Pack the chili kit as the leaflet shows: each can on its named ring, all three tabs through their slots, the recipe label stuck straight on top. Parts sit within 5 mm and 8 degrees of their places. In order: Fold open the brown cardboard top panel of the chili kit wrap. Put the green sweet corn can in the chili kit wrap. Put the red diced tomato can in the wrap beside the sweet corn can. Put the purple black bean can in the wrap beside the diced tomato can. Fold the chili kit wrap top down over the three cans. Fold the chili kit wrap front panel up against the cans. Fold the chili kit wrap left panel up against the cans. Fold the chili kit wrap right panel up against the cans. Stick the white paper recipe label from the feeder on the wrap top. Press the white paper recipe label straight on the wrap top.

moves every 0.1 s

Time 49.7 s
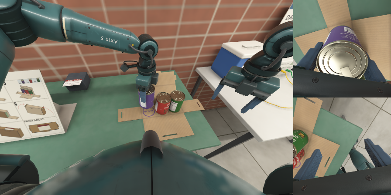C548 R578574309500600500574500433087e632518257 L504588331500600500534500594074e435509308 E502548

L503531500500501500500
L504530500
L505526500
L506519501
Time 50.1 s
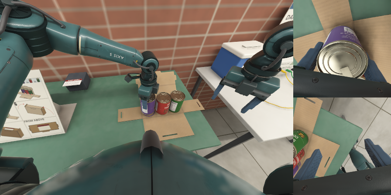C548 R578574309500600500574500433087e632518257 L506601332500600500535500594074e439516311 E502548

L506512501
L504508501500500500513
L501505500
hold
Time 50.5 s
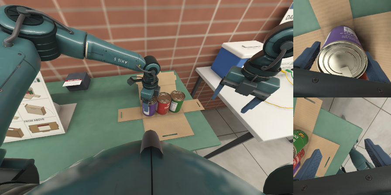C548 R578574309500600500574500433087e632518257 L507604332500600500535500594087e441519312 E502548

hold
hold
hold
R487499509501493500460 L500483500
R474499519501486500460 L501466499e497479494
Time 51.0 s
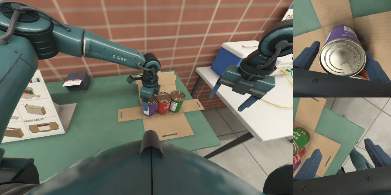C548 R574574311500600501579500439083e630517259 L507599332500600500535500594087e440518312 E502548

R464500525501481500460 L500456494501499501500
R460500527502479500460e471480539 L500458486501497501500
R459499528503478500460 L500474471501492500500
R458499530503477500460 L500491456502488499500
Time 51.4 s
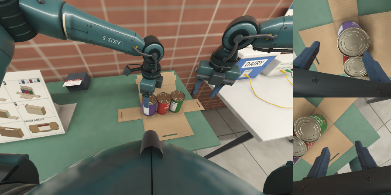C548 R557573323500600504594501466047e619509276 L507586323500600502527498596087e438506308 E502548

R457500530502477500460 L500504448503486500500
R458499529502478500460 L500511450502486500478e510483492
R458499529503477500467 L501522453502486500500
R459499528503478500500e464498526 L501531460502485499500
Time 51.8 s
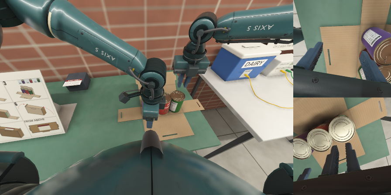C548 R542573334499600506600501495015e604508291 L507591304499600506509494599075e442499305 E502548

R466500524502482500500 L501540470502485499500
R475500518502487500500 L501545481502486500500
R487500510501493500500 L502541491502488500500
L502531498502491500500
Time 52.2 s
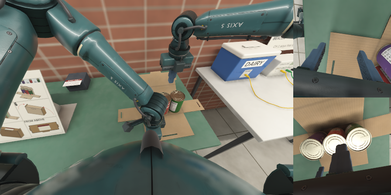C548 R530573342498600508599500515000e593508297 L508609295498600509489491599065e455504306 E502548

L501516501
R500499500501500500500 L500505501500499499500
L500500501
R500500500
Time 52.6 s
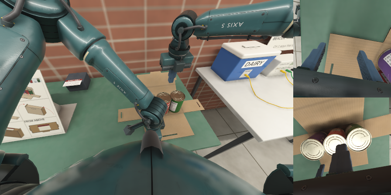C548 R530573342498600509599500515000e593508297 L508613295499600510485490598065e457507307 E502548

R500501503
R497502517502500500500
R492504534505500501500
R489505546506500501500
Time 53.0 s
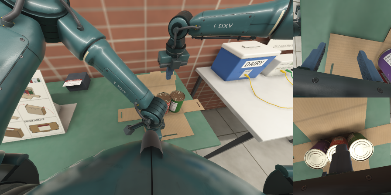C548 R528574352498599513599500515000e590510300 L508613295498600510485490598065e457507307 E502548

R488506553507500501500
R487506556508500501500e468512515
R487506555508500501500
R487507554509499501500
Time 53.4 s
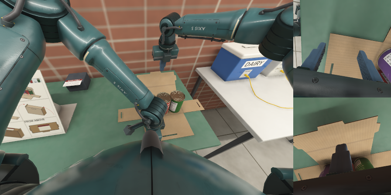C548 R523577375496597523599500515000e577516306 L508613295498600510485490598065e457507307 E502548

R488511552508499501500
R491522539506500501500
R495531524504500501500
R499527506504500500500
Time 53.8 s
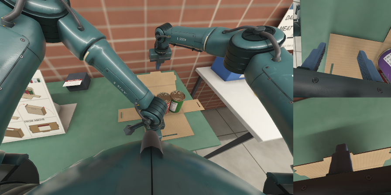C548 R520587389495595530599500515000e564526310 L508613295498600510485490598065e457507307 E502548

R502514492505500500500
R503497482507500501500
R505485476508500501500
R505482472508500502500
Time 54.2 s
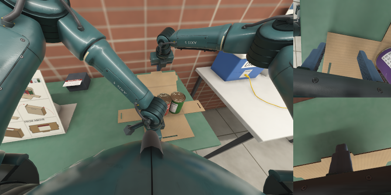C548 R521583382494591541599500515000e574521308 L508613295499600509485490598065e457507307 E502548

R505482470508500502500e529472485
R505485469507500501500
R506488467507500501500
R506491467507499501500
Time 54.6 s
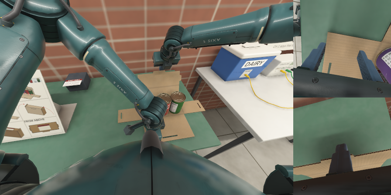C548 R523575370492584553599500515000e586510301 L508613295499600510485490598065e457506308 E502548

R506492467507500501500
R505492467507500501500
R505494467507500501500
R505497471507500501500
